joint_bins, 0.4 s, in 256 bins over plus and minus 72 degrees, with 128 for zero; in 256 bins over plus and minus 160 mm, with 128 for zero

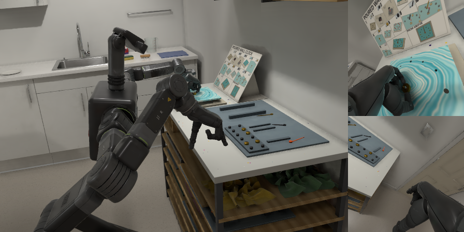R joints 129 90 -80 134 93 -93 44, 339 -337 187, 0 0 -100, 100 0 0, 65, tips 15 -9 124, 15 99 126, 7 44 74, -10 40 66, -21 39 60. L joints 111 96 -99 90 67 -64 38, 426 653 38, 0 0 -100, -78 -63 0, 14, tips 17 -26 107, 17 -68 108, 7 -44 71, -10 -40 62, -22 -40 56. Torso joints 203. Base. Camera 181 -1267 645, 5 93 -36, 99 -9 -7

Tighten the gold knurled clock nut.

127 129 127 129 127 130 128 172 128 128 128 128 128 128 128 128 128 128 128 128 128 128 128 122 108 128 121 110 84 209 38 128 128 128 128 128 128 128 128 129 128 128 130 128 128 129 132 128 128 128
